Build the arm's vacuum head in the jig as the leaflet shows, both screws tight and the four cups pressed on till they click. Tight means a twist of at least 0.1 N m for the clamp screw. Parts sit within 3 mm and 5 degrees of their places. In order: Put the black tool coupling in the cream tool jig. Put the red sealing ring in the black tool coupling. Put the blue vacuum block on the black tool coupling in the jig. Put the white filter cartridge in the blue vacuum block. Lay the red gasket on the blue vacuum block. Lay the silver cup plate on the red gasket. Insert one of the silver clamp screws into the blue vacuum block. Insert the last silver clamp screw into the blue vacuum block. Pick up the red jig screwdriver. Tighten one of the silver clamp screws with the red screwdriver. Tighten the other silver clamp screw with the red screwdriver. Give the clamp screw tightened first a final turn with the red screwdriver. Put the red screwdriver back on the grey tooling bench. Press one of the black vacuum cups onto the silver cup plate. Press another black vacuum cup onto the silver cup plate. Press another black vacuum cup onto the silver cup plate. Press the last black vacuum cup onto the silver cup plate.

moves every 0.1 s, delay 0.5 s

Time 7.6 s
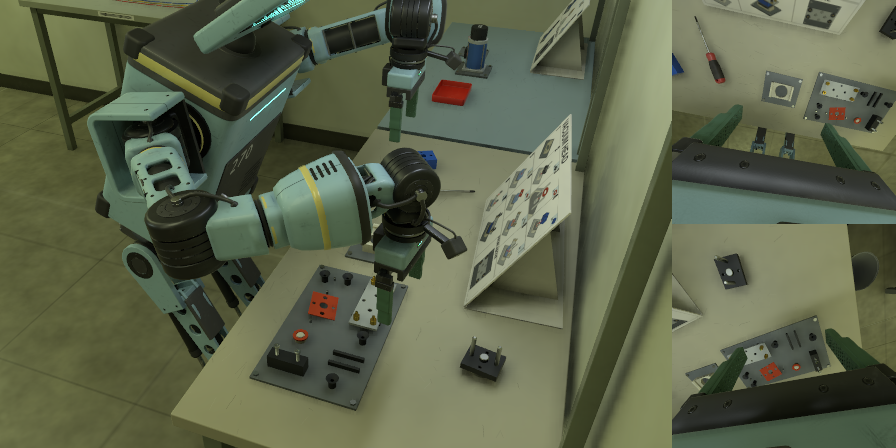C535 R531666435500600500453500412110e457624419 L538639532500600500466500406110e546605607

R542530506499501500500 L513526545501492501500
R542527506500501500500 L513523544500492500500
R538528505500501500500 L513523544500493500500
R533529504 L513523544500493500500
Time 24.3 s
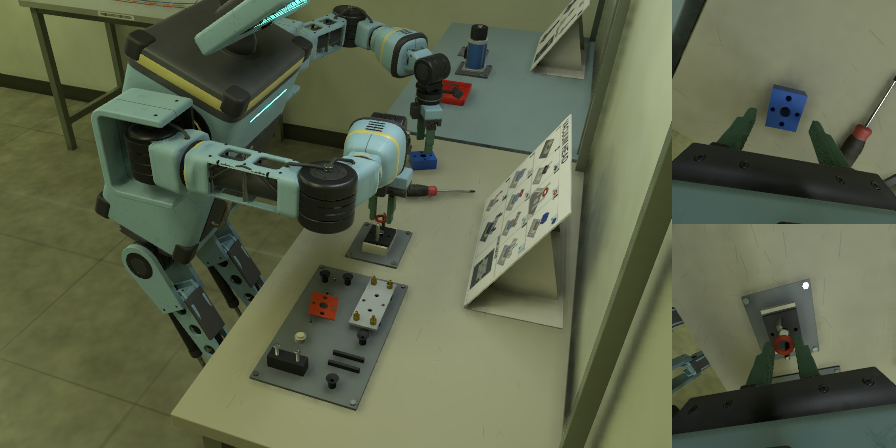C535 R530698534499600500594501466028e501637462 L564700630500600500514500401074e511636685

R500507500
R500506500
R500506500
hold
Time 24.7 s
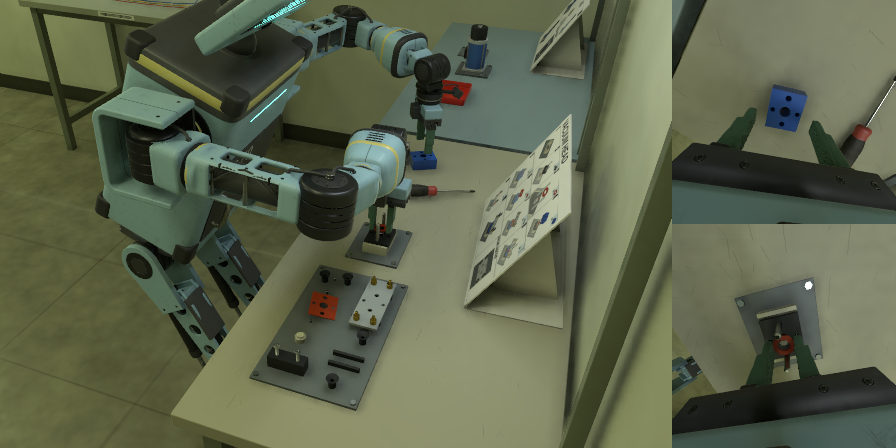C535 R529704534499600500594501466028e501641463 L564700630500600500514500401074e511636685

hold
hold
R500504500
hold
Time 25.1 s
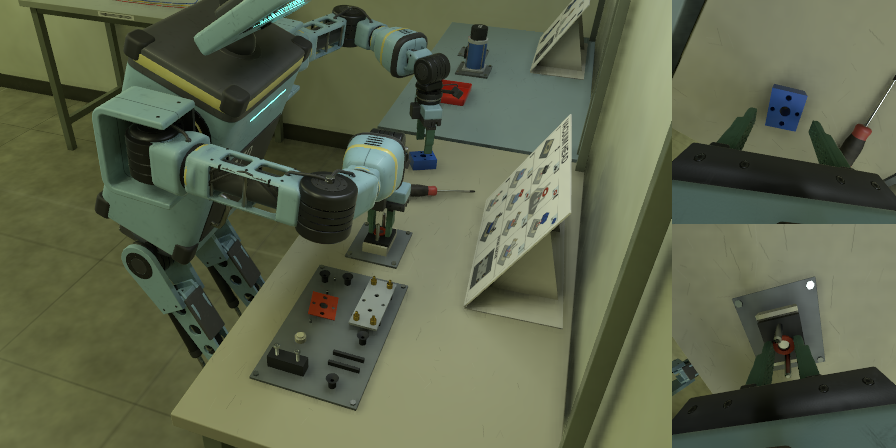C535 R529706534500600500594500466028e501641463 L564700630500600500514500401074e511636685

hold
hold
R500501499499500500515 L500508499
R500500499499500500509 L501516498
R500492500500500500500 L501522499500501499500
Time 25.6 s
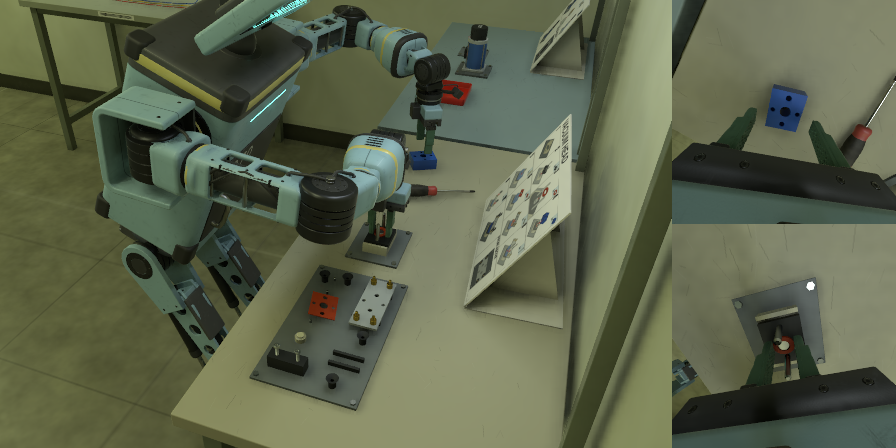C535 R530706534500600500594500466028e501642463 L564700630500600500514500401074e511636685

R500482500e500487498 L500523500
R500470500e500481498 L499518500500500500500
R499464497e499479496 L500512500500500500460
R490472483500498502500e492485483 L500506500500500500460
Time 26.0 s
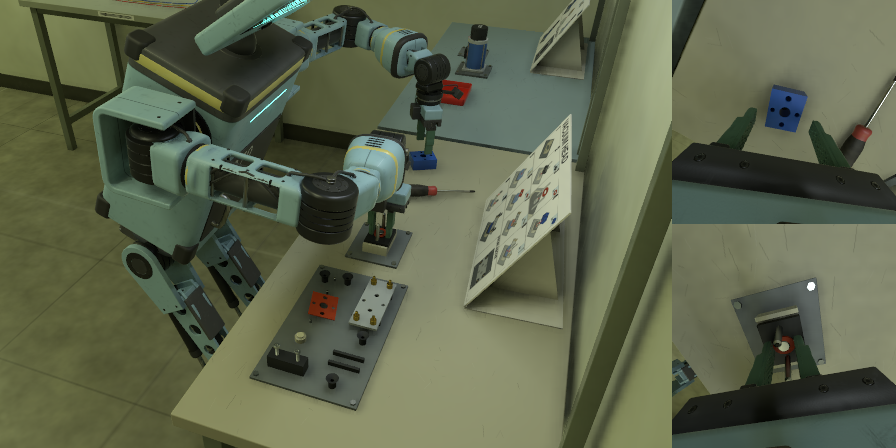C535 R529707534499600499594500466042e501642463 L564702630500600500514500401074e512636684

R481483467501496504525e483492468 L500502500500500500460
R477492458501495505500e477498461
R475499456501494506500e474501462 L500500500
R475502456501493506500e471502463 L500500501500500500460
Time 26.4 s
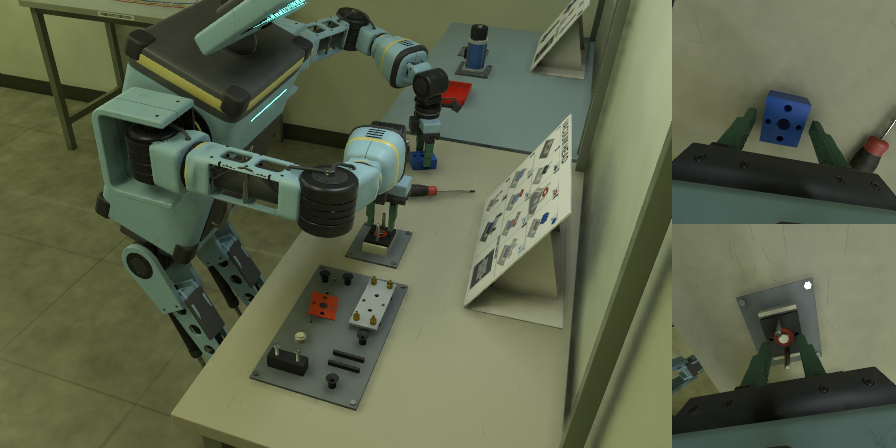C535 R529697534500600499594500466037e501635462 L564710630500600500513500401074e513638684

R475502457501493506500e469502465 L500500501500500500490
R475502457502494506500e467503467 L500500500500500500490
R475502456502494506500e465503469 L500500500500500500490
R475503456501494506500e464503472
